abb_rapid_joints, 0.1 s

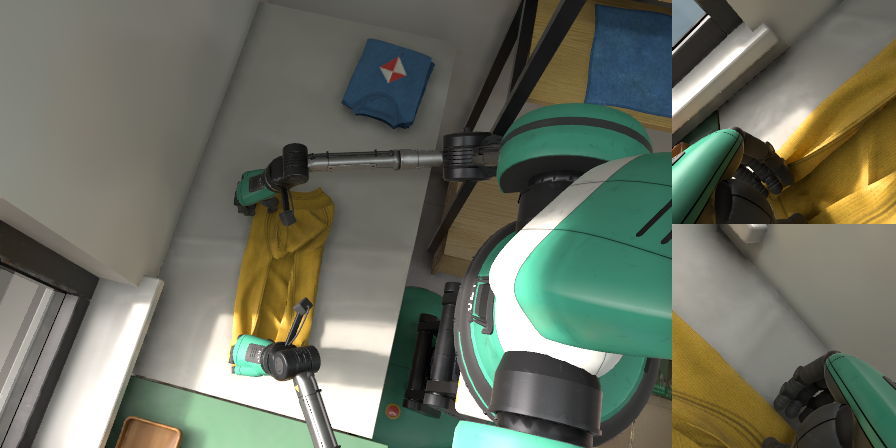R joints 16 21 -21 84 24 -58 2, 517 -193 38, -6 -1 -100, 96 26 -6, 27, tips 15 26 124, 20 67 125, 4 67 125, -12 68 122, -27 70 109. L joints 28 38 -65 101 10 -64 65, 431 109 31, -4 0 -100, -100 1 4, 26, tips 15 -26 124, 21 -68 125, 4 -67 125, -12 -68 121, -27 -70 110. Torso joints 446. Base. Camera 247 195 1199, 8 -32 -94, -97 -24 0
T_ROB_R: MoveAbsJ [16.4,21.4,-21.4,83.6,24.2,-58.3,2.3], vmax, fine, tool0;
T_ROB_R: g_MoveTo 26.5;
T_ROB_R: Set_thumb [15.4,25.8,124.1];
T_ROB_R: Set_index [20.5,67.3,125.1];
T_ROB_R: Set_middle [4.1,67.3,125.4];
T_ROB_R: Set_ring [-12.2,67.6,121.7];
T_ROB_R: Set_little [-27.4,69.5,108.7];
T_ROB_L: MoveAbsJ [28.0,38.0,-64.7,101.3,9.8,-63.8,65.4], vmax, fine, tool0;
T_ROB_L: g_MoveTo 26.5;
T_ROB_L: Set_thumb [15.3,-25.9,124.4];
T_ROB_L: Set_index [20.8,-67.7,125.1];
T_ROB_L: Set_middle [4.0,-67.1,125.1];
T_ROB_L: Set_ring [-12.2,-68.1,121.2];
T_ROB_L: Set_little [-27.4,-70.0,109.6];
Set_torso [446.5];
Set_base [0.0,0.0,0.0];

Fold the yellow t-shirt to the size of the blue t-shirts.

T_ROB_R: MoveAbsJ [18.6,22.2,-21.6,82.9,27.4,-59.9,-0.9], vmax, fine, tool0;
T_ROB_R: g_MoveTo 26.7;
T_ROB_R: Set_thumb [15.2,25.1,124.5];
T_ROB_R: Set_index [20.4,68.1,125.2];
T_ROB_R: Set_middle [4.4,67.6,125.5];
T_ROB_R: Set_ring [-12.2,67.7,121.7];
T_ROB_R: Set_little [-28.1,68.9,109.5];
T_ROB_L: MoveAbsJ [28.9,39.6,-64.3,102.6,11.7,-62.2,62.8], vmax, fine, tool0;
T_ROB_L: g_MoveTo 26.3;
T_ROB_L: Set_thumb [15.3,-26.0,124.4];
T_ROB_L: Set_index [20.7,-67.7,125.1];
T_ROB_L: Set_ring [-12.2,-68.2,121.2];
T_ROB_L: Set_little [-27.4,-70.2,109.6];
Set_base [-0.1,0.0,0.0];
